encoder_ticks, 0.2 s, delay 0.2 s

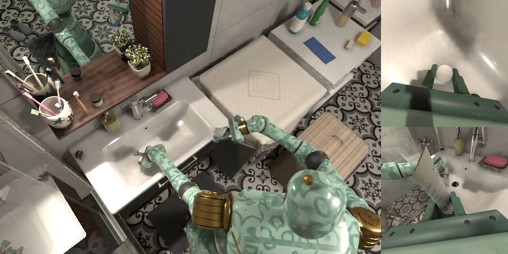R joints 60 1 -78 60 -84 56 -84, 431 161 1011, -18 85 -50, 98 21 0, 30. L joints 18 6 44 55 135 59 35, 350 545 745, 8 48 -88, 99 -16 1, 37. Torso joints 448. Camera -90 317 2157, 43 -2 -90, 10 -99 7
2731,2060,1156,2730,1091,2683,1089,30,2257,2113,2553,2676,3584,2716,2441,37,448

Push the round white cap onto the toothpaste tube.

2731,2060,1156,2730,1091,2684,1088,0,2241,2096,2551,2758,3583,2783,2389,29,448
